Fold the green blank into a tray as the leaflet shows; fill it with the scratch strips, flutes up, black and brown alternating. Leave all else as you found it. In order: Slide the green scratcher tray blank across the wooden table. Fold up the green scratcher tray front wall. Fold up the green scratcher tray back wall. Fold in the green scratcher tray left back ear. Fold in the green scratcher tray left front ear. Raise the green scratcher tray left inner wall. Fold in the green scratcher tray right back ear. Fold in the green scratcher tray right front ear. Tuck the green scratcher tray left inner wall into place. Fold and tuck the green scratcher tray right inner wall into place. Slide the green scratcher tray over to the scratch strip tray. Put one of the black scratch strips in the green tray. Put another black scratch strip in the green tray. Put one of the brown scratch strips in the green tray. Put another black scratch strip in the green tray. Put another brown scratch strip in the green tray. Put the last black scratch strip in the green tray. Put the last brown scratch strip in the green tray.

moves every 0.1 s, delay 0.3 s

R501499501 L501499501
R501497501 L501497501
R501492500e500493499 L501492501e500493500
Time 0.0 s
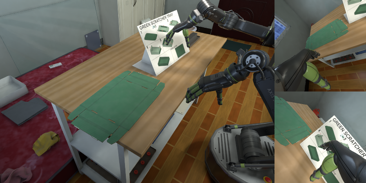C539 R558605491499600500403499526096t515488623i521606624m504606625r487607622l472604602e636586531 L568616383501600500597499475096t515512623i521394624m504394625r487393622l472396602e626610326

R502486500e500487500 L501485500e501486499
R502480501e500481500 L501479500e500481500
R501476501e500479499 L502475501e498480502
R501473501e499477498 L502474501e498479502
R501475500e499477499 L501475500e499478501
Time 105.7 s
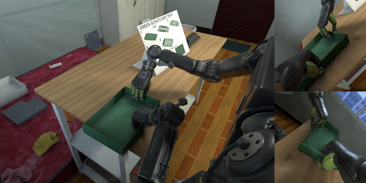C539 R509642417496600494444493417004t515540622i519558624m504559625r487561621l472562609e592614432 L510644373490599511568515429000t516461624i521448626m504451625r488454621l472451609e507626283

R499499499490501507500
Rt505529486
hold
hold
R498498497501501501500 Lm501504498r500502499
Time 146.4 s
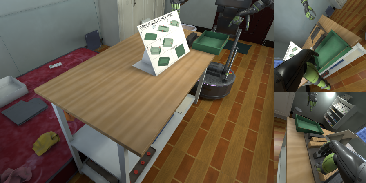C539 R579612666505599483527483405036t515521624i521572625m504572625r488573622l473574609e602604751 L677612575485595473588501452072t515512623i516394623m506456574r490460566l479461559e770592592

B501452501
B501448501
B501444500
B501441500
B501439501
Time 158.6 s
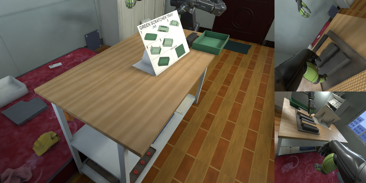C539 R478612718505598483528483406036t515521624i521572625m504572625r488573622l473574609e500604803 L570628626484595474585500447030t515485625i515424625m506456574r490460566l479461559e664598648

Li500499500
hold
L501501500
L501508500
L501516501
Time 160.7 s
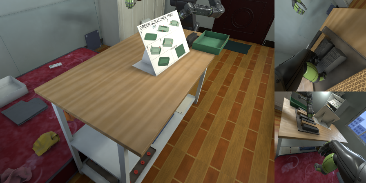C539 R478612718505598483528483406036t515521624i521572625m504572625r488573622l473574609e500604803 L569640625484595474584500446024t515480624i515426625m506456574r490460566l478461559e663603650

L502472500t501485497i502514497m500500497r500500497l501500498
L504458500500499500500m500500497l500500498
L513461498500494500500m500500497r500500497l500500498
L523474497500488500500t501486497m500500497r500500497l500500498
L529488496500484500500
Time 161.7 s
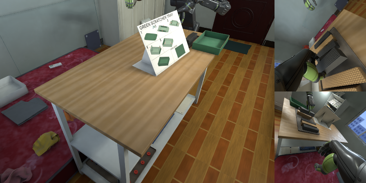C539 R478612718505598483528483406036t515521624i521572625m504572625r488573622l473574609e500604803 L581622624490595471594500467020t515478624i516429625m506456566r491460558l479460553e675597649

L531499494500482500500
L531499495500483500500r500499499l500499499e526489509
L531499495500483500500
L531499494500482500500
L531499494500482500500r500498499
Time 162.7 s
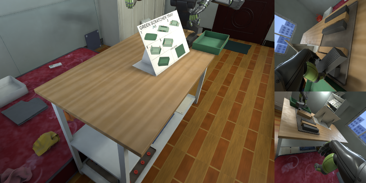C539 R478612718505598483528483406036t515521624i521572625m504572625r488573622l473574609e500604803 L614622618510595471594500534020t515478624i516429625m506455563r490457556l478458551e703588661

L530499494500483500500
L531499494500483500500
L530499494500482500500
L531499494500482500500
L534502490500484500500
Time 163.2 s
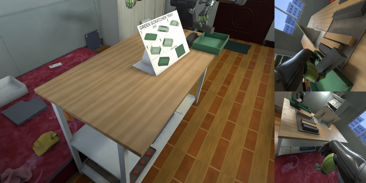C539 R478612718505598483528483406036t515521624i521572625m504572625r488573622l473574609e500604803 L631622615519595476578500563020t515478624i516429625m506455563r490457555l478458551e712581667

L536504486501487499500
L531505485500493499500
L523505487500498500500
L512503492
hold
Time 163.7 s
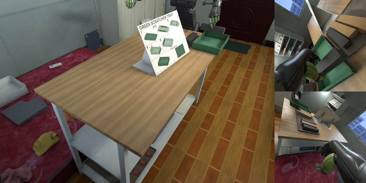C539 R478612718505598483528483406036t515521624i521572625m504572625r488573622l473574609e500604803 L650623611526595483555500584020t515478624i516429625m506455563r490457555l478458551e719571672

hold
L500499501
hold
L500500501
L498503502498499501500
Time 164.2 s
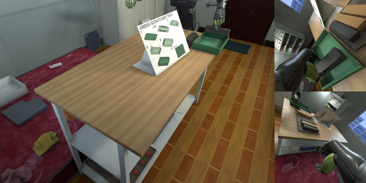C539 R478612718505598483528483406036t515521624i521572625m504572625r488573622l473574609e500604803 L656624607526595484553500585020t515478624i516429625m506455563r490457555l478458551e721567674

L496506503497499502500
L497509502
L499512501
L500516500
L500519499
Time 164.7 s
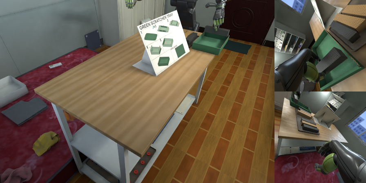C539 R478612718505598483528483406036t515521624i521572625m504572625r488573622l473574609e500604803 L655626608525595482552502585020t515478624i516429625m506455563r490457555l478458551e721567674

L500519500
L500518500
L501515500
L501510500t502486497
L500504500
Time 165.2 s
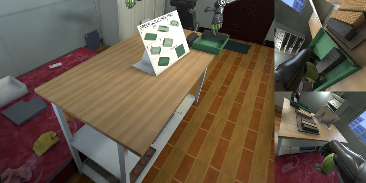C539 R478612718505598483528483406036t515521624i521572625m504572625r488573622l473574609e500604803 L655635608525595482553503585020t515478624i516429625m506455563r490457555l478458551e720571674

hold
hold
Lt501493499i500507499
L500499500t499500500i500501500
Lt500502500i500498500
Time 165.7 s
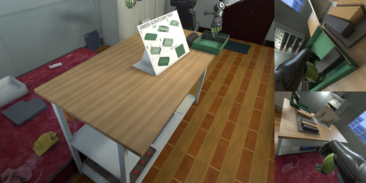C539 R478612718505598483528483406036t515521624i521572625m504572625r488573622l473574609e500604803 L655640608525595481553503585020t515478624i516429625m506455563r490457555l478458551e720573674

L500499500501500500500t500504500i500496500
L500498499505500496500
L499497497510500493500t500503500i500498500
L498496497513500492500t500501500i500499500m500501502r500501502l500501501
L498496497514500492500t500501500i500499500m500501506r500502504l500502504
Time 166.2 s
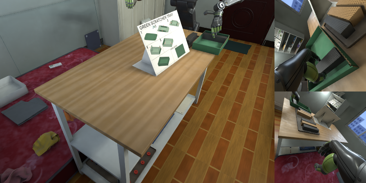C539 R478612718505598483528483406036t515521624i521572625m504572625r488573622l473574609e500604803 L655640608526595483553501585025t515481624i515426626m506455563r490457555l478458551e720573674

L498496497513501492500m500501509r500504505l501503504
L498497498513501491500m500501507r500502506l501502505
L498497498513501491500m500500506l501500503
L497497498513500492500l500500503
L498497498513500492500r500500502l500500503
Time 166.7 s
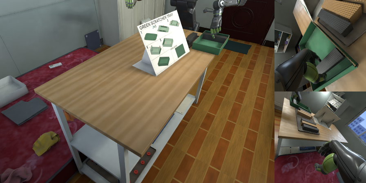C539 R478612718505598483528483406036t515521624i521572625m504572625r488573622l473574609e500604803 L655638607540592505551473582027t515483624i515424626m506457570r490460560l478461554e712583667

L499497499512501492500r500500502l500500502
L503497505507501495500r500500502l500500502
L508498512502500498500r500500502
L512499516
L511499516
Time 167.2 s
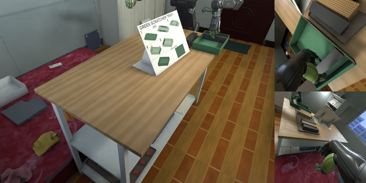C539 R478612718505598483528483406036t515521624i521572625m504572625r488573622l473574609e500604803 L654636606553581525546448572027t515483624i515424626m506457574r490460564l478461559e699589658

L508499512
L505499507
hold
hold
L499495499
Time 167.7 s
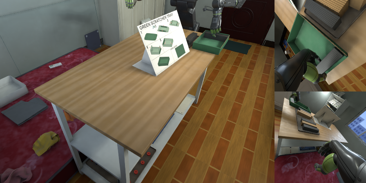C539 R478612718505598483528483406036t515521624i521572625m504572625r488573622l473574609e500604803 L659636614553581526546447572027t515483624i515423626m506457574r490460566l478461560e705587662

L499491498
L498489498
L499489498499500501500
L501490500494500504500
L504492504488500508500
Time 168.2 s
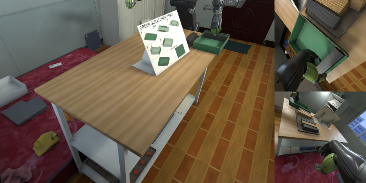C539 R478612718505598483528483406036t515521624i521572625m504572625r488573622l473574609e500604803 L659634613553581526545447572027t515483624i515424626m506457574r490460566l478461560e705586662

L505493506485500509500
L505492506484500510500
L504492506484500510500
L503493506485500510500
L500494506486501510500
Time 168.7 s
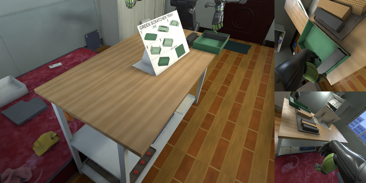C539 R478612718505598483528483406036t515521624i521572625m504572625r488573622l473574609e500604803 L659630614544589510550466580027t515483624i515424626m506457574r490460566l478461560e713579667

L494494507487504510500
L480496508491510507500
L468498509496515503500
L462499508499518501500
L461500507500518500500
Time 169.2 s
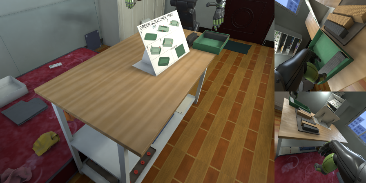C539 R478612718505598483528483406036t515521624i521572625m504572625r488573622l473574609e500604803 L658627617527595484557497582027t515483624i515424626m506457574r490460566l478461560e723558678

L461500507500518500500
L460499508500518500500e484533485
L460499508500518500500
L460500508500518500500
L461500508500518500500
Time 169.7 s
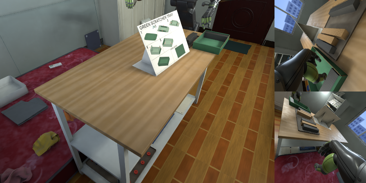C539 R478612718505598483528483406036t515521624i521572625m504572625r488573622l473574609e500604803 L636627620518595475581500558027t515483624i515424626m506457574r490460566l478461560e719572672

L461499507500518500500
L461500508501518501500
L461500508500518501500
L461499508500518500500
L461499508500518500500
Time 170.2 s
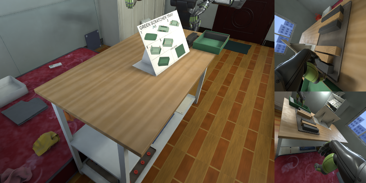C539 R478612718505598483528483406036t515521624i521572625m504572625r488573622l473574609e500604803 L613627624509595470596499527027t515483624i515424626m506457574r490460566l478461560e706588663

L461499508500518501500
L462499508500518501500
L461499507500518500500
L461499508500518500500
L461499508500518501500
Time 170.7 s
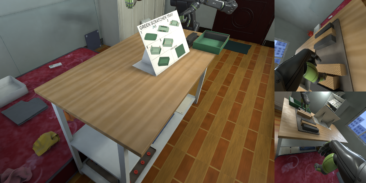C539 R478612718505598483528483406036t515521624i521572625m504572625r488573622l473574609e500604803 L591627628498595469600500493027t515483624i515424626m506457574r490460566l478461560e689596655

L461499508500518501500
L459501508500517501500
L458503509500516501500
L465505508500512500500
L475504506500507500500
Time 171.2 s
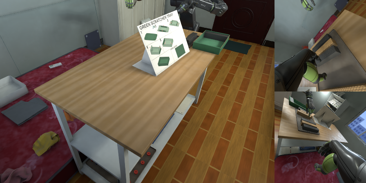C539 R478612718505598483528483406036t515521624i521572625m504572625r488573622l473574609e500604803 L568627631488595472592500460027t515483624i515424626m506457574r490460566l478461560e668599649

L488502503
hold
L501499500
hold
L501500500
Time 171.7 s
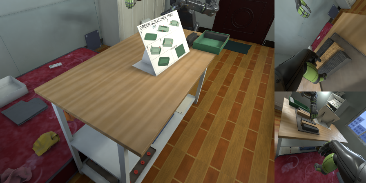C539 R478612718505598483528483406036t515521624i521572625m504572625r488573622l473574609e500604803 L554630634484595474584499446027t515483624i515424626m506457574r490460566l478461560e650599648

L504507498
L507514495
L506514496
L503510499
L503505499
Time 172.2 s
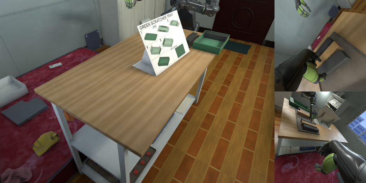C539 R478612718505598483528483406036t515521624i521572625m504572625r488573622l473574609e500604803 L554632633484595474585500447027t515483624i515424626m506457574r490460566l478461560e651600648

L505501498
L506500497
L506500497
L506500497
L506500498i500501499
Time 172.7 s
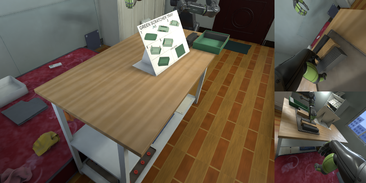C539 R478612718505598483528483406036t515521624i521572625m504572625r488573622l473574609e500604803 L556636632484595474585500447028t515483624i515423626m506457574r490460566l478461560e653602649

L504500499
L501499500
L500494501
L499489502
L498487502i500500501
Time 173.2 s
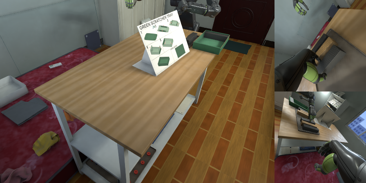C539 R478612718505598483528483406036t515521624i521572625m504572625r488573622l473574609e500604803 L558637630484595474585500447027t515483624i515424625m506457574r490460566l478461560e655602649

L498488502
L499492502
hold
hold
hold
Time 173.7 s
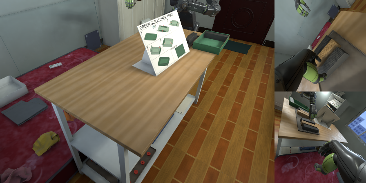C539 R478612718505598483528483406036t515521624i521572625m504572625r488573622l473574609e500604803 L557632631484595474585500447027t515483624i515424626m506457574r490460566l478461560e653600648

L502505502500493500500t500503500i500497500
L503510503500487500500
L503512503500490500500
L502511501
L502511500
L502509499
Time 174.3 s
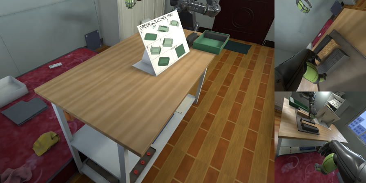C539 R478612718505598483528483406036t515521624i521572625m504572625r488573622l473574609e500604803 L557634632487595473589500455030t515484624i515422626m506457574r490460566l478461560e655601649

hold
L501501501
L501499501
hold
hold
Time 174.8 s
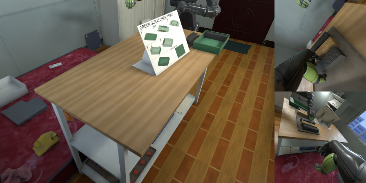C539 R478612718505598483528483406036t515521624i521572625m504572625r488573622l473574609e500604803 L558639632488595472591500458031t515485624i515421626m506457574r490460566l478461560e656604650

hold
L501500500t500489500i500511500
Lt500495500i500505500r500500499l501500499
Lt500496500i500504500r499500500l501500500
L501500500i500504499
Lt501494499i501510498m500500499r500500499l500500499
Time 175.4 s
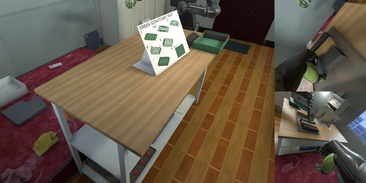C539 R478612718505598483528483406036t515521624i521572625m504572625r488573622l473574609e500604803 L558640632488595472591500458025t515481624i515426626m506457574r490460566l478461560e656604650

Lt501488498i501514497m500500497r500500497l500500497
L501496501t501485497i502515497
L502489501m500500497r500500497
L502471500t501485497m500500497r500500497l501499498
L503458498500499500500m500500497l501499498
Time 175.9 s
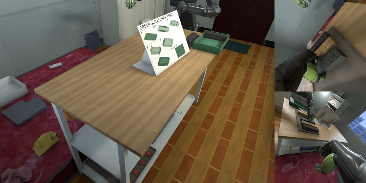C539 R478612718505598483528483406036t515521624i521572625m504572625r488573622l473574609e500604803 L558640632488595472591499458021t515479624i515430625m506457572r490460564l479461558e656604650

L511461491500493501500m500500497r500500497l501499498
L520474484500487500500m500500497r500499497l500500498
L525487478500484500500
L527495476500483500500m500500497r500499497l500500498
L528499475500482500500
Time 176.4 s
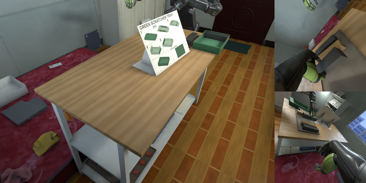C539 R478612718505598483528483406036t515521624i521572625m504572625r488573622l473574609e500604803 L561624629489595471594500465020t515479624i516430625m507457568r490460560l479460555e657598647

L527499475500482500500
L527500476500483500500m500499498r500499499l500499499e520495501
L527499476500483500500
L528499475500482500500
L527499476500482500500m500499500r499498499l500499499
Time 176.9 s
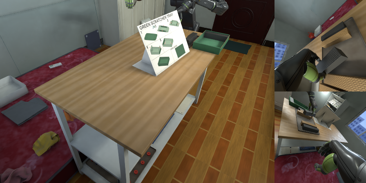C539 R478612718505598483528483406036t515521624i521572625m504572625r488573622l473574609e500604803 L576622616499595469600500497020t515479624i516430625m507457564r490459557l479460552e668597648

L527499476500482500500
L527499475500483500500
L527499476500483500500
L528499476500482499500
L527499476500482499500
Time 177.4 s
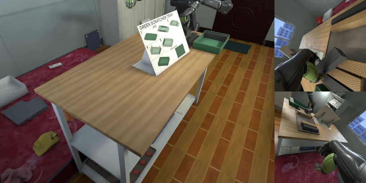C539 R478612718505598483528483406036t515521624i521572625m504572625r488573622l473574609e500604803 L591622603509595471595500530021t515479624i516430625m507455563r490457556l478458551e676595649

L527499475499482500500
L527499475499482500500
L527499476500483500500
L527498476500483500500
L528499475500483500500
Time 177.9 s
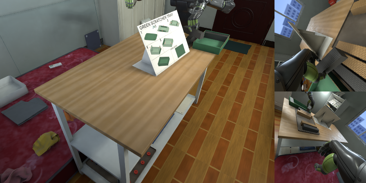C539 R478612718505598483528483406036t515521624i521572625m504572625r488573622l473574609e500604803 L606622589519595475580500560021t515479624i516430625m507455563r490457556l478458551e681593650

L531502473500484500500
L534504473500487500500
L530505479499493500500
L522505485
L512503493
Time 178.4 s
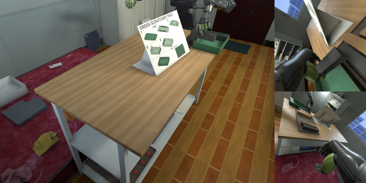C539 R478612718505598483528483406036t515521624i521572625m504572625r488573622l473574609e500604803 L622623575525595483558499582021t515479624i516430625m507455563r490457556l478458551e682592649

hold
hold
hold
hold
hold
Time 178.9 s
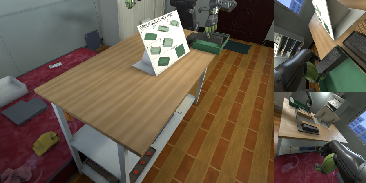C539 R478612718505598483528483406036t515521624i521572625m504572625r488573622l473574609e500604803 L630625570526595483555500584021t515479624i516430625m507455563r490457556l478458551e684591650

L502501499499499500500
L503503497498499500500
L503507498
L502512500
L501516500500499501500
L500518500
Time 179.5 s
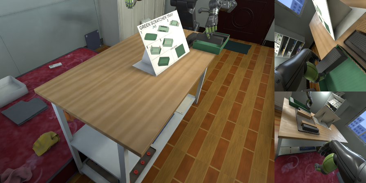C539 R478612718505598483528483406036t515521624i521572625m504572625r488573622l473574609e500604803 L631626569526595481554502584021t515479624i516430625m507455563r490457556l478458551e684592650

L501519500e500504502
L501518500
L501514500
L500510501
L501504501t502486497
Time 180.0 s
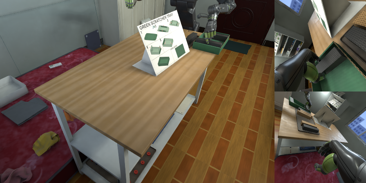C539 R478612718505598483528483406036t515521624i521572625m504572625r488573622l473574609e500604803 L631636568526595482553502585021t515479624i516430625m507455563r490457556l478458551e684595652

hold
hold
hold
Lt502490498i501511497
Lt500497499i500504499
L501499501t500501500i500499500
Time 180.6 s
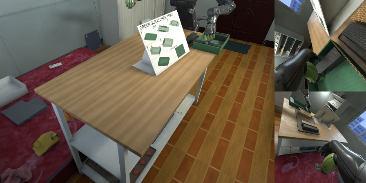C539 R478612718505598483528483406036t515521624i521572625m504572625r488573622l473574609e500604803 L631639568526595482553502585021t515478624i516430625m507455563r490457556l478458551e684596652

Lt500503500i500497500
Lt500504500i500496500
hold
Lt500501500i500497500m500500501
Lm500501505r500501502l500500503
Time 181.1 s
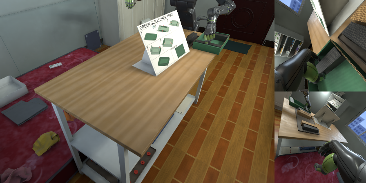C539 R478612718505598483528483406036t515521624i521572625m504572625r488573622l473574609e500604803 L631640569526595482553502585024t515481624i515427625m507455563r490457556l478458551e684596652

Lm500502507r500502506l501502505
Lm500502508r500502504l501502506
L500497500m500500505
L500491500r500500502l501501503
L501483502500501500500l500500501
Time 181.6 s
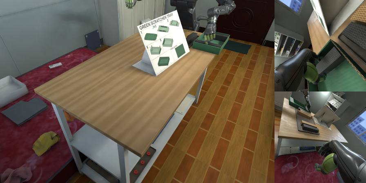C539 R478612718505598483528483406036t515521624i521572625m504572625r488573622l473574609e500604803 L631640569526595482553502585027t515482624i515424625m507457569r490459559l478459554e684596652

L502472510501504499500m500500501r500499503l500500501
L502466518502508499500r500500502l500500501
L496475520501512500500m500500502r500500502
L489490519500517500500r500500502
L485499519500519500500r500500502l501500501
